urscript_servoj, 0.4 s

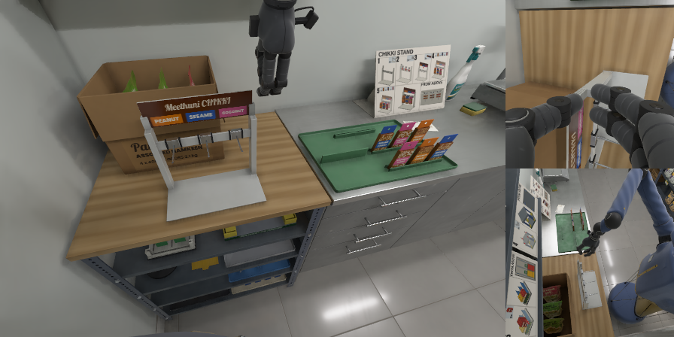R joints 134 14 -98 111 -69 23 -19, 634 153 339, 27 17 -95, -80 -51 -31, 8, tips 0 -20 176, 15 11 178, -15 11 178. Torso joints 643. Base. Camera 134 23 552, 68 22 -70, 31 -95 0
servoj([2.3323, 0.2437, -1.7104, 1.9442, -1.1968, 0.4001, -0.3274])
rq_move(242)
set_thumb([0.000, -0.020, 0.176])
set_index([0.015, 0.011, 0.178])
set_middle([-0.015, 0.011, 0.178])
set_torso([0.643])
set_base([0.000, 0.000, 0.0000])

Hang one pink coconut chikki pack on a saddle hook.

servoj([2.3040, 0.3896, -1.7833, 2.0022, -1.1899, 0.3575, -0.4413])
set_index([0.015, 0.010, 0.178])
set_base([0.000, 0.000, -0.0001])
